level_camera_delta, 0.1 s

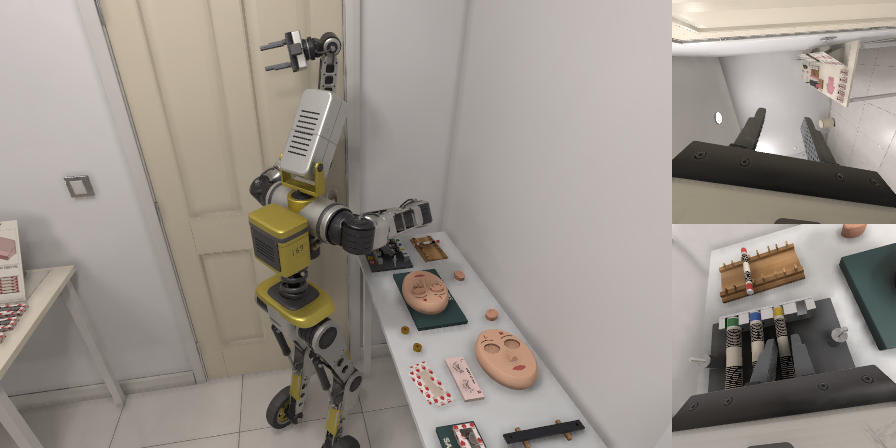R 192 923 1348, 70 71 11, 16 0 -99, 21. L -225 175 1345, -98 15 -16, 19 94 -28, 50. Base. Camera 960, -2 51 86, 100 3 0

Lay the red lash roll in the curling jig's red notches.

R500492500500500500507 L500500500 B500500500
